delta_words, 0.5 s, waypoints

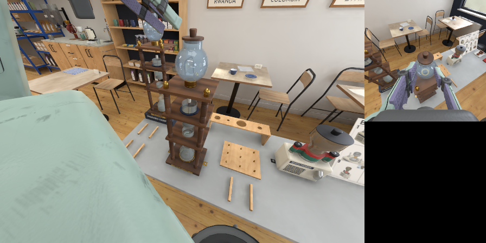R -34 9 332, 63 57 52, 64 0 -77, 41. Base. Head 48 42. Camera 615, 0 67 75, 100 0 0

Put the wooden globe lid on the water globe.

R left 31 down 2 near 26 tipaway 3 tipright 4 open 49 E499500
